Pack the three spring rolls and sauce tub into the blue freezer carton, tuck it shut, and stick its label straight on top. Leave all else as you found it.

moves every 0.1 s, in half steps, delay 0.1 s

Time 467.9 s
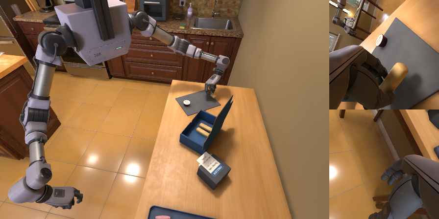C545 R386712310484597484591521536070t515504624i524589625m505589625r489540566l473538559e348644381 L582698494513593466589504546021t515474624i522437625m505439625r488459558l473462553e525629530

L479422450498486501500
L469450420498486501500
L462476403498486501500
L459492393498486501500t501490498r500499499l500499499
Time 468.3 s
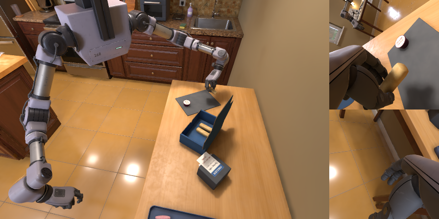C545 R386712311484597484591521536070t515504624i524589625m505589625r489540566l473538559e348644381 L577684482517593467584504554021t515474624i522438625m505439625r488458556l472461551e523621544

L459494393498486501500
L462494396498488501500
L461494395498488501500
L461494395498486501500
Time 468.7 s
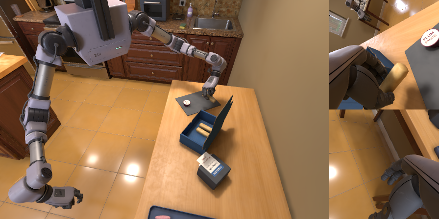C545 R386712310484597484591521536070t515504624i524589625m505589625r489540566l473538559e348644381 L569683460519593469579504561021t515474624i522438625m505439625r488457555l472460550e519630539

L461494393498486499500
L462494396499488498500
L459494395499488498500
L459494395500486500500
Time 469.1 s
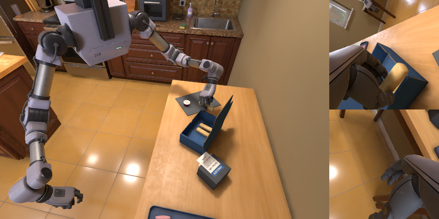C545 R386712310484597483591521536070t515504624i524589625m505589625r489540566l473538559e348644381 L561682438522593470573504568021t515474624i522438625m505439625r488457555l472460550e513643524

L459494395500486500500
L462494396500486500500
L462496396500488500500
L466512404499488498500
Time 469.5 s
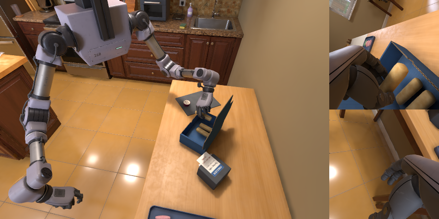C545 R386712310484597483591521536070t515504624i524589625m505589625r489540566l473538559e348644381 L553681416525593472565505576021t515474624i522438625m505439625r488457555l472460550e503653502

L473532414499490498500
L485558442500494500500
L497576468500496500500
L507580488m500506497
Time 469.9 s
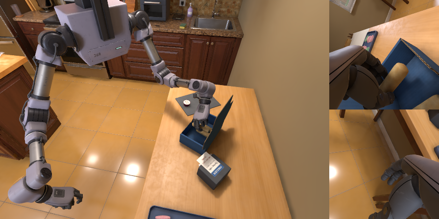C545 R386712310484597483591521536070t515504624i524589625m505589625r489540566l473538559e348644381 L549689401526593474561505579021t515474624i522438625m505439625r488457555l472460550e493656483

L507578494
L505562496
L502548499
L502536501
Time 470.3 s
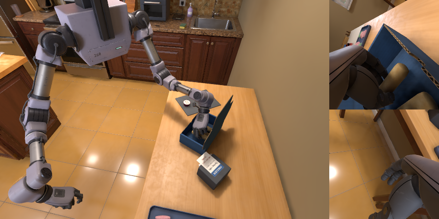C545 R386712310484597483591521536070t515504624i524589625m505589625r489540566l473538559e348644381 L550704399527593474560505580021t515474624i522438625m505439625r488457555l472460550e492655480

L501532502
L500518500
L500506500
hold
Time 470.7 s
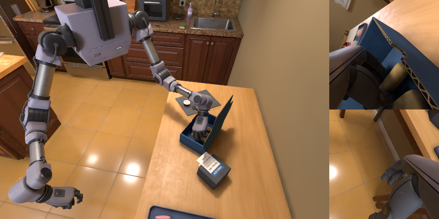C545 R386712310484597484591521536070t515504624i524589625m505589625r489540566l473538559e348644381 L550709399527593474560505580021t515474624i522438625m505439624r488457555l472460550e492655480

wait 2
Lt500492498i500503499m500504498
Lt500497500i500501500m500501500
L500498500t500501500i500499500m500499500
L499494498
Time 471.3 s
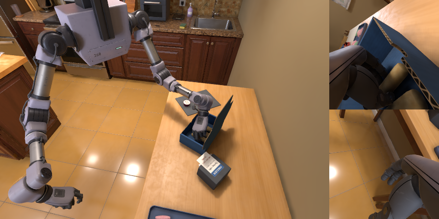C545 R386712310484597484591521536070t515504624i524589625m505589625r489540566l473538559e348644381 L550709399527593474560505580022t515475624i522437625m505439625r488457555l472460550e492655480

L498478499i500499500
L497458497t500500499i500499500m500499500
L494434500t500502500i500497500m500497500
L493418504t500506500i501491500m500491500r500501503l500501503
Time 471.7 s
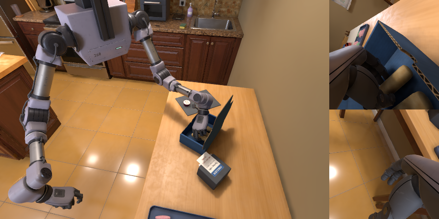C545 R386712310484597484591521536070t515504624i524589625m505589625r489540566l473538559e348644381 L550705399527593474560505580026t515477624i522436625m505437625r488457555l472460550e492655480

L489408513501500502500t500509500i501488500m500487500r500503506l500501504
L489406526502498506500t500511500i501487500m500486500r500503506l500501504
L487428556505494511500t500511500i501489500m500487500r500502506l500501505
L489456584511490518500t500511500i501489500m500488500r500500505l500501504
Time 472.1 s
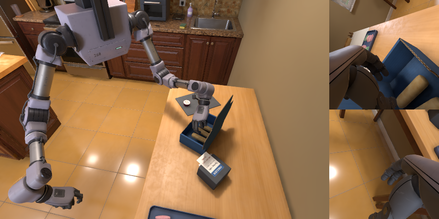C545 R386712310484597484591521536070t515504624i524589625m505589625r489540566l473538559e348644381 L547686402526593474560505580047t515485624i523423625m505424625r489460561l473461554e492656483

L489484601513490523500t500511500i501489500m500489500l500501504
L491496607513488525500t500510500i501490500m500490500
L492506609513488525500t500506500r500500501
L491506607513488525500t500502500
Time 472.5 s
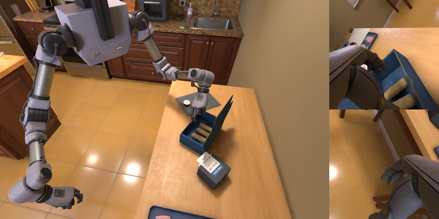C545 R386712310484597484591521536070t515504624i524589625m505589625r489540566l473538559e348644381 L545681421515598484553506585075t515499624i524409625m505409625r489460566l473462559e498656502

L492506610516488527500t500499500
L492506609515488525500
L492506609513486525500
L491506607513486525500
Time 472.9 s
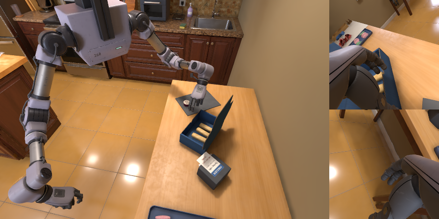C545 R386712310484597484591521536070t515504624i524589625m505589625r489540566l473538559e348644381 L542682444499600495544505590079t515501624i525407625m505406625r489460566l473462559e506647529

L493506606513488525500
L493508600513488523500
L496528580513488523500
L499550554513488523500
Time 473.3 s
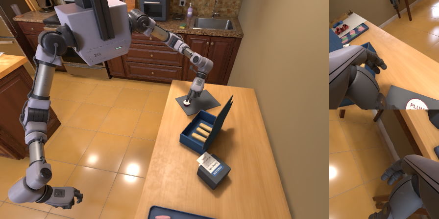C545 R386712310484597484591521536070t515504624i524589625m505589625r489540566l473538559e348644381 L539683466482598503534503594079t515501624i525407625m505406625r489460566l473462559e514625552

L498558523510490520500
L500550506508494512500
L502528499504498505500
hold
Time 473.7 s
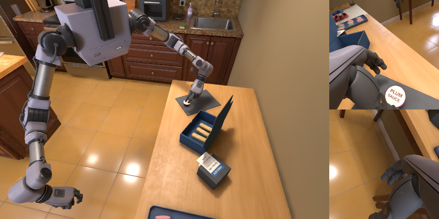C545 R386712310484597483591521536070t515504624i524589625m505589625r489540566l473538559e348644381 L539693474468594509527501596079t515501624i525407625m505406625r489460566l473462559e511630550

hold
hold
L496516501t500496500i500502500m500502500
L492534502t500493500i499506500m500505500
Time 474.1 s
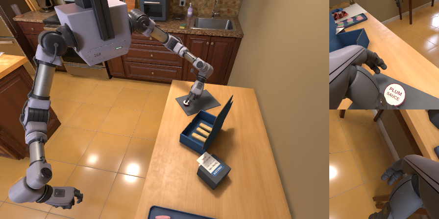C545 R386712310484597484591521536070t515504624i524589625m505589625r489540566l473538559e348644381 L539694473467594509527500596079t515501624i525407625m505406625r489460566l473462559e510632549

L490542503t500493500m500505500
L494540502t500494500i499506500m500505500
L497536503502500499500t500494500i499505500m500505500
L494532502t500495500i499505500m500505500
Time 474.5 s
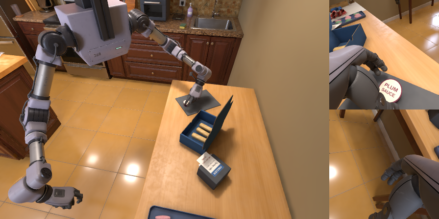C545 R386712310484597484591521536070t515504624i524589625m505589625r489540566l473538559e348644381 L538702474467594509527500596066t515493624i524413625m505412625r489460566l473462559e507637547

L496520501t500495500i499505500m500505500
L498508501t500495500i500505500m500505500
Lt500496500i500505500m500505500
Lt500496500i500505500m500505500
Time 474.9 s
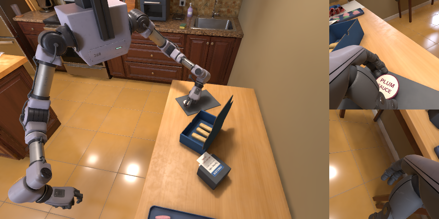C545 R386712310484597484591521536070t515504624i524589625m505589625r489540566l473538559e348644381 L537706474467594510527500596053t515487624i524420625m505418625r489460566l473462559e505640545

Lt500496500i500505500m500505500
Lt500501500i500499500m500505500
Li500499500m500505500
Lt500497500i500502500m500500499
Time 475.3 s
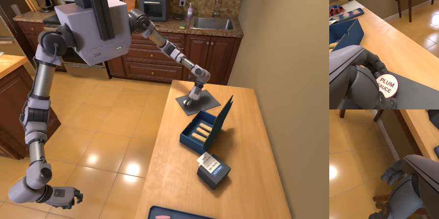C545 R386712310484597484591521536070t515504624i524589625m505589625r489540566l473538559e348644381 L537706474467594510527500596047t515485624i523423625m505424625r489460566l473462559e504640545

Lt501491500i500505500m500501500r500500498l500500499
Lt501486498i500506499m500502499r500500497l500500497
Li500506499m500505499r500500497
Li499507499m500507499r500500497l500500498
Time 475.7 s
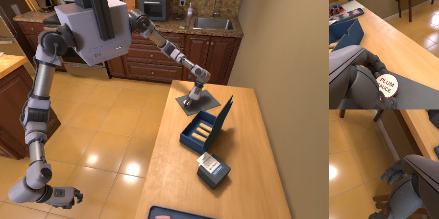C545 R386712310484597484591521536070t515504624i524589625m505589625r489540566l473538559e348644381 L537707474467594510527500596045t515484624i523423626m505424625r489460564l473462558e504640545

Lt500489499i499508499r500500497l500500498
Lm500506499r500500497l500500498
Lr500500497l500500498
hold
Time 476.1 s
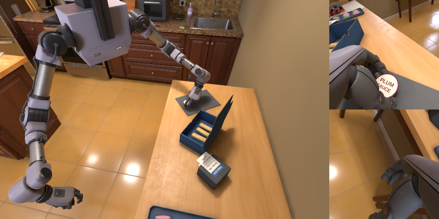C545 R386712310484597484591521536070t515504624i524589625m505589625r489540566l473538559e348644381 L537707474467594510527500596044t515483624i523424625m505425625r489460561l473462555e504640545

R502498501 L500496500i500506499r500499497l500499498
R520488503501502496500 L500478500
R539478505502504493500 L502456501500496500500
R563464509503508489500 L505428503500488500500t502488498r500499499l500499498
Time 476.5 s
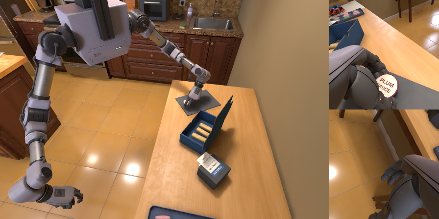C545 R387711311485598484591520535070t515504624i524589625m505589625r489540566l473538559e348644381 L537705474467594510527500596044t514484624i523425625m505425625r488459557l473462553e505639546

R582452512504510484500 L503412497500478500500
R593444513505510480500 L500416471500470500500
R595442512505512480500 L497434438498466501500
R592442509505512480500 L497460409498466501500
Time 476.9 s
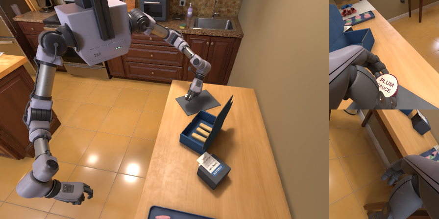C545 R404702313494599487595509530070t515504624i524589625m505589625r489540566l473538559e351645381 L537689472467594506514499599044t515483624i523424625m505425625r488458556l472461551e513622556

R593444511505512480500 L499480394498466501500
R593446511505512480500 L499492388498466501500
R593444513505512480500 L498494386500466500500
R595444512505510480500 L500494385500466500500
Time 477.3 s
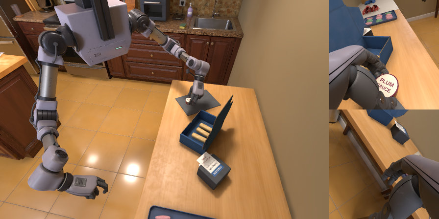C545 R423690315507599490598495521070t515504624i524589625m505589625r489540566l473538559e358648382 L537683452466594496489500599044t515483624i523424625m505425625r488458556l472461551e506639544

R595444512505510480500 L499494388500468500500
R598444514505512480500 L498494386500468500500
R593446513505512480500 L500494390499468498500
R596444514505512480500 L498492386499466498500
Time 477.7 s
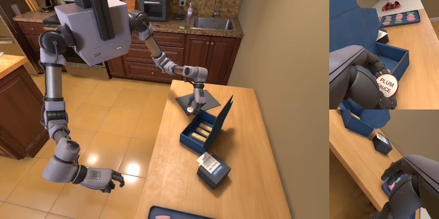C545 R444678318520598492597481513070t515504624i524589625m505589625r489540566l473538559e369650383 L537682428467594488467500594044t515483624i523424625m505425625r488458556l472461551e493658515

R593444513503512480500 L500494390502468499500
R594444515503512480500 L500506392502470499500
R593446513505512480500 L501524402501472498500t500488498r500499500l500499500
R593446513505512480500 L502550429499480498500
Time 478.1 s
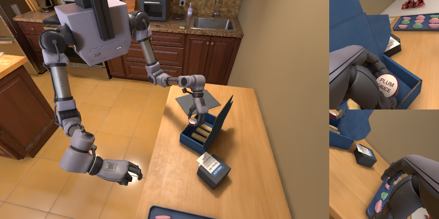C545 R464666321533594492594467504070t515504624i524589625m505589625r489540566l473538559e383652386 L537681405471594481445500584044t515483624i523424625m505425625r488458556l472461551e481661485

R594446515505512480500 L506574457499490498500
R594446517505510482500 L512586482499496498500
R594446515505510482500 L509586493
R591446511503512480500 L506570498
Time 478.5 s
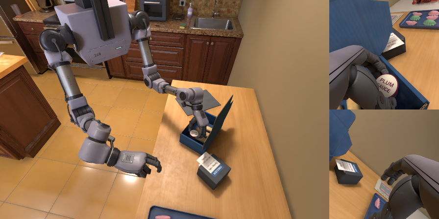C545 R484655324545589493589455495070t515504624i524589625m505589625r489540566l473538559e399650390 L539694393473594478437500578044t514483624i523424625m505425625r488457556l472460551e477659476

R585452513503512482500 L502552501
R570462511502508487500 L502540501
R552470506501506489500 L500534500
R524486504 L500520500
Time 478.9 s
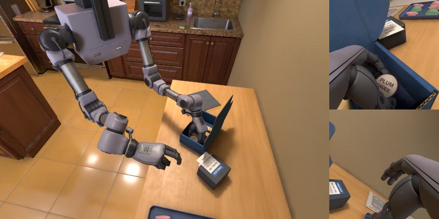C545 R502645327554583492582445487070t515504624i524589625m505589625r489540566l473538559e414646394 L540705393473594478437500578044t514483624i523424625m505425625r488457556l472460551e477659477

R507494502
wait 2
L500502500t500494500i500503500m500503500
Lt499500500i500501500m500501500
L500500500t500501500i500499500m500499500
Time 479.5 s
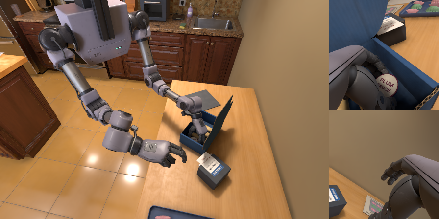C545 R505643327556582491581443486070t515504624i524589625m505589625r489540566l473538559e416645395 L540708393474594478437501578046t514485624i523424625m505425625r488457556l472460551e477659477

hold
L500498500t501500500i500499500m500499500
Lt500501500i500499500m500499500
L500496500t500505500i500495500m500494500
L500490500t500509500i501492500m500491500r500502504l500501504
L500476500i501492500m500491500r500503506l501503505
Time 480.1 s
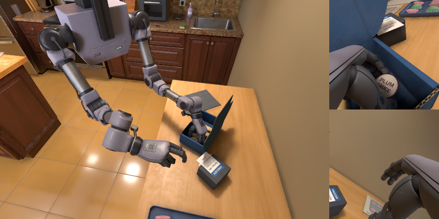C545 R505643327556582491581443486070t515504624i524589625m505589625r489540566l473538559e416646395 L540707393474594478437501578051t515487624i523421625m505422626r488457556l472460551e477659477

L500458500t500504500r500503507l501502506
L498436501r500501505l500501504
L494418500r500500504l500500503
L485406498498506499500
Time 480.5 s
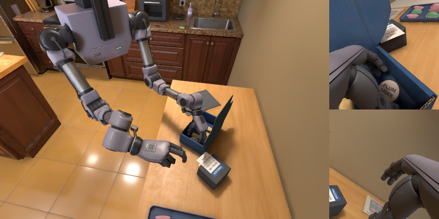C545 R505643327556582491581443486070t515504624i524589625m505589625r489540566l473538559e416646395 L539699393474594478437501578066t515494624i524413625m505413625r489460564l473462558e477659476

L478408496494512495500
L475436484490520493500
L474468474485526490500
L474490468480528489500
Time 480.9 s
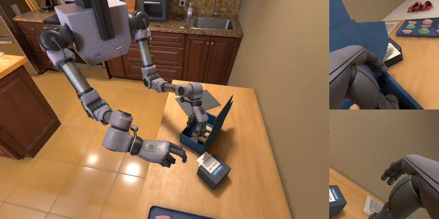C545 R505643327556582491581443486070t515504624i524589625m505589625r489540566l473538559e416646395 L536682392475594476444506582066t515494624i524413625m505413625r489460566l473462559e475659474

L474496466478528488500
L474500466477526486500
L476498465477522484500
L476496465477522484500
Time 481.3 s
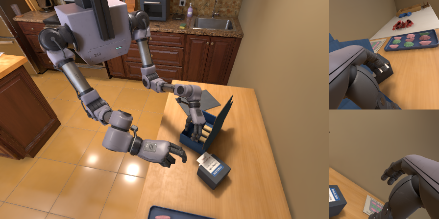C545 R505643327556582491581443486070t515504624i524589625m505589625r489540566l473538559e416646395 L530680384479592467462523590066t515494624i524413625m505413625r489460566l473462559e474659474

L476494467477520484500
L478492467474518482500
L478490467474516481500
L480488468474514481500
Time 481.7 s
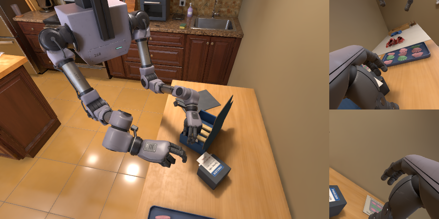C545 R505643327556582491581443486070t515504624i524589625m505589625r489540566l473538559e416646395 L526679377484588454479542588066t515494624i524413625m505413625r489460566l473462559e472659474

L483486470472510481500
L483486471472508481500
L483486471474506481500
L487488477479504483500
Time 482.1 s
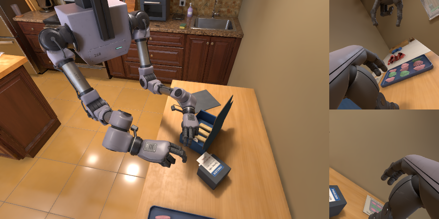C545 R505643327556582491581443486070t515504624i524589625m505589625r489540566l473538559e416646395 L522676370492579439494561579066t515494624i524413625m505413625r489460566l473462559e470660474

L494490485484500488500
L498494492490500493500
hold
hold
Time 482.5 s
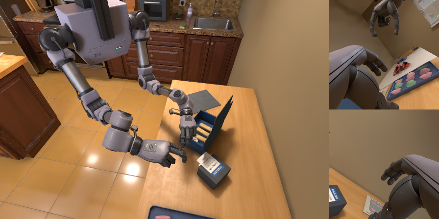C545 R505643327556582491581443486070t515504624i524589625m505589625r489540566l473538559e416646395 L521673366499571430501570571066t515494624i524413625m505413625r489460566l473462559e468660474

hold
hold
Rt516509501i501509499m500504501r500500501
Rt543531495i503525493m500518500r500499515l500499506
Rt554556479i504541482m500538495r499525547l499507528
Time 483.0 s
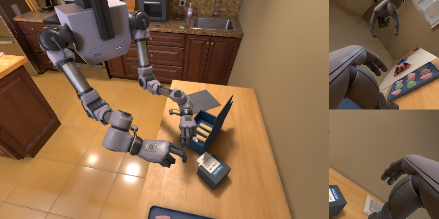C545 R505643327556582491581443486070t519506625i525591625m505590626r489540566l473538559e416646395 L521673366499571430501570571066t515494624i524413625m505413625r489460566l473462559e468660474

Rt536572461i504540477m500552481r494576547l492542544
Rt500569456i503523484m500543477r492597517l484578522
Ri501509492r493578482l484575495
Ri501506493m500509492
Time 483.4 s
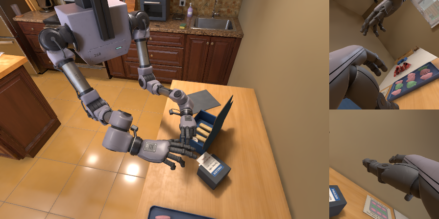C545 R505643327556582491581443486044t575582588i530637603m505645610r484609620l465579605e416646395 L521673366499571430501570571066t515494624i524413625m505413625r489460566l473462559e468660474

Rt495505497r499511490
Rt495504498r500503497 B500501501
Ri500501499l500502497 B496508508
B490521521
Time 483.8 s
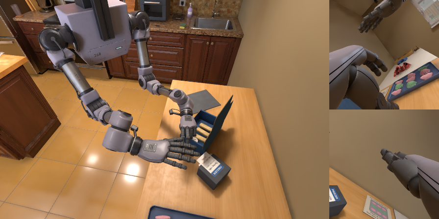C545 R505643327556582491581443486031t560602575i530643597m505654602r480644598l456622586e416646395 L521673366499571430501570571066t515494624i524413625m505413625r489460566l473462559e468660475

Rl500501498 B483535535
Rt500499500 B478546546
Rl500502498 B475551551
Rt499500500 B475549550
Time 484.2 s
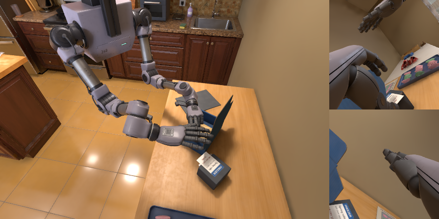C545 R523642348557582496582443493029t556604574i530643597m505654602r480644598l456621587e429645408 L535673388505571430495570571066t515494624i524413625m505413625r489460566l473462559e473660492

B479542542
R497500497l500501498 B485531531
B493516516
hold
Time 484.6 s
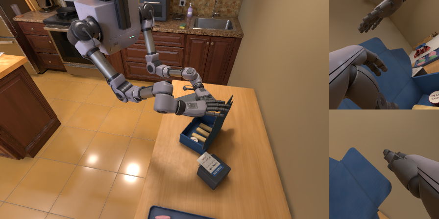C545 R546643383557582503582443503030t555604574i530643597m505654602r480644598l456623585e444646430 L553674424513571431487570570066t515494624i524413625m505413625r489460566l473462559e478660519

Rl500501499
hold
Rl500502498
Rl500502498
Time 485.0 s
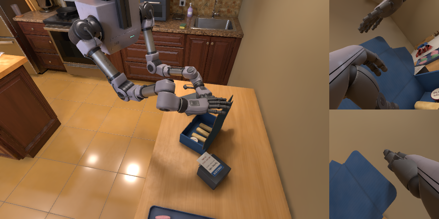C545 R547643384557582503582443504029t555604574i530643597m505654602r480644598l456622586e445646431 L553673425514571431486571569066t515494624i524413625m505413625r489460566l473462559e478660520

hold
hold
R503520503 L507522502
R506540505 L511546503
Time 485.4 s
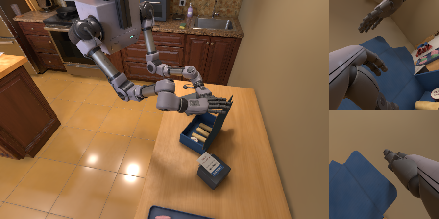C545 R547643384557582503582443504029t555604574i530643597m505654602r480644597l456623585e445646431 L554674425514571431486571569066t515494624i524413625m505413625r489460566l473462559e478660520

R508554506 L512560505
R508550506 L509558504
R502540508 L505548503
R495530510 L499538504
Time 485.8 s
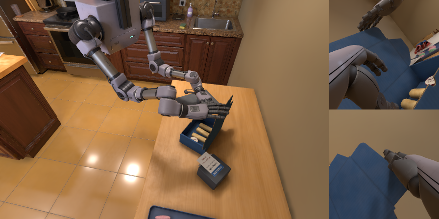C545 R548653386557582503582443504029t555604574i530643597m505654602r480644597l456623585e444647433 L556685426514571431486570570066t515494624i524413625m505413625r489460566l473462559e482660523

R486520510 L497522503
R482514511
R479512514m500501498 Lt501501500
R478514517
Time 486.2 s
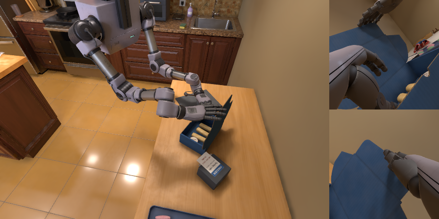C545 R546657388557582503582442504030t555604574i530644596m505655600r480645597l456623585e441650435 L556689426514571431486570570065t514493624i524413625m505413625r489460566l473462559e483660523

R476516517i500499501m500499501 Lt501502500
R474518520m500497503
R471522521
R471528521 Lt501502500
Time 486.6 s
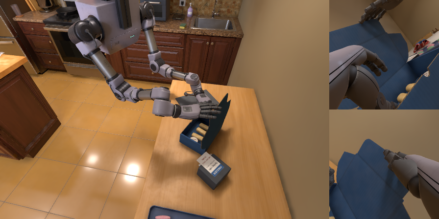C545 R541658391558581503581442504030t555604574i530643597m505655599r480647594l456623585e437653439 L556689426514571431486570570065t514493624i524413625m505413625r489460566l473462559e483660523

R469534521
R469540523m500497504r500497504 Lt502503500
R471550523r500496506
R474558520i500498503m500495506r501494508
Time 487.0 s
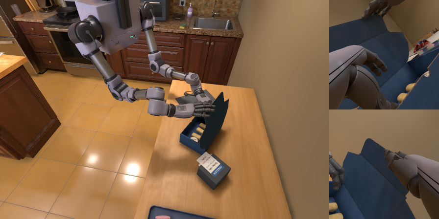C545 R536661395560580502580440505032t555604574i530645595m505658596r479650589l456623585e432657444 L556689426514571431486570570066t515494625i524413625m505413625r489460566l473462559e483660523

R479568514m500494508r501492511l500499501
R488568510m500494508r501491512l500499501
R497552503m500494507r501492510
R504546499i500499500m500495506r501494507l500498502
